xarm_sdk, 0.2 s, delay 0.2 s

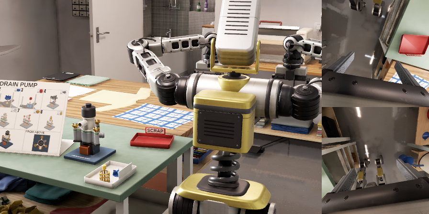R 379 -139 244, 0 0 -100, 0 -100 0, 110. L 366 169 241, 0 0 -100, 0 100 0, 110. Base. Camera -1429 -339 704, 89 36 -27, 37 -93 0
right.set_servo_cartesian([378.8, -139.0, 244.2, -180.0, 0.0, -0.1])
right.set_gripper_position(850)
left.set_servo_cartesian([366.2, 169.4, 240.6, -180.0, 0.0, -179.9])
left.set_gripper_position(850)
base.move(0.0, 0.0, 0.0)

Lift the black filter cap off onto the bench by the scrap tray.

right.set_servo_cartesian([378.8, -138.9, 244.3, -180.0, 0.0, -0.1])
base.move(16.3, 0.0, 1.0)
